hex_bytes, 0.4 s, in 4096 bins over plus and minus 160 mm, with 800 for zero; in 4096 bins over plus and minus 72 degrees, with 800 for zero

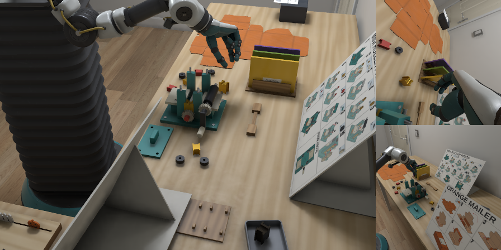R 114 583 1068, 38 87 -32, 64 0 77, 30, tips 15 24 124, 24 69 125, 6 70 125, -10 40 66, -22 39 59. Base. Camera 720, -1 61 79, 100 1 0

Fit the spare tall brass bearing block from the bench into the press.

8DB87C82B800800800B02800800800800800800800800800800800800800800800800800800
